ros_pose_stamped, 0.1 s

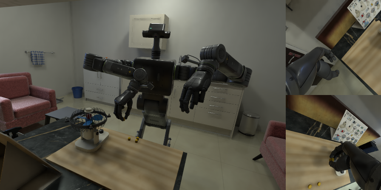R 462 -34 951, 0 0 -100, 82 -57 0, 7, tips 15 37 124, 23 59 125, 6 59 125, -10 42 57, -22 42 51. L 539 259 1082, 0 -1 -100, -91 42 0, 36, tips 15 -21 125, 23 -72 125, 6 -72 126, -10 -40 66, -21 -39 59. Base. Camera 1086 239 1267, -92 -27 -28, -30 95 6
right_pose: {position: {x: 0.4619, y: -0.0343, z: 0.9509}, orientation: {x: -0.885, y: -0.466, z: 0.000, w: 0.002}}
right_gripper: {position: 0.0075}
right_thumb: {thumb_x: 0.0153, thumb_y: 0.0366, thumb_z: 0.1242}
right_index: {index_x: 0.0233, index_y: 0.0594, index_z: 0.1247}
right_middle: {middle_x: 0.0059, middle_y: 0.0588, middle_z: 0.1250}
right_ring: {ring_x: -0.0097, ring_y: 0.0416, ring_z: 0.0566}
right_little: {little_x: -0.0219, little_y: 0.0416, little_z: 0.0512}
left_pose: {position: {x: 0.5389, y: 0.2591, z: 1.0820}, orientation: {x: 0.539, y: -0.842, z: 0.002, w: 0.003}}
left_gripper: {position: 0.0360}
left_thumb: {thumb_x: 0.0147, thumb_y: -0.0213, thumb_z: 0.1246}
left_index: {index_x: 0.0233, index_y: -0.0723, index_z: 0.1253}
left_middle: {middle_x: 0.0065, middle_y: -0.0724, middle_z: 0.1256}
left_ring: {ring_x: -0.0098, ring_y: -0.0405, ring_z: 0.0658}
left_little: {little_x: -0.0210, little_y: -0.0395, little_z: 0.0591}
base: {forward: 0.0000, left: 0.0000, turn_left: 0.000}

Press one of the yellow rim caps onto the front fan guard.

right_pose: {position: {x: 0.4902, y: -0.0636, z: 0.9789}, orientation: {x: -0.885, y: -0.466, z: 0.000, w: 0.001}}
right_gripper: {position: 0.0000}
right_thumb: {thumb_x: 0.0163, thumb_y: 0.0476, thumb_z: 0.1202}
right_index: {index_x: 0.0223, index_y: 0.0534, index_z: 0.1227}
right_middle: {middle_x: 0.0059, middle_y: 0.0528, middle_z: 0.1220}
right_ring: {ring_x: -0.0107, ring_y: 0.0425, ring_z: 0.0556}
right_little: {little_x: -0.0213, little_y: 0.0409, little_z: 0.0518}
left_pose: {position: {x: 0.5388, y: 0.2593, z: 1.0817}, orientation: {x: 0.539, y: -0.842, z: 0.001, w: 0.002}}
left_gripper: {position: 0.0359}
left_thumb: {thumb_x: 0.0148, thumb_y: -0.0212, thumb_z: 0.1247}
left_index: {index_x: 0.0233, index_y: -0.0722, index_z: 0.1253}
left_ring: {ring_x: -0.0098, ring_y: -0.0405, ring_z: 0.0655}
left_little: {little_x: -0.0207, little_y: -0.0394, little_z: 0.0591}
base: {forward: 0.0000, left: -0.0001, turn_left: 0.000}
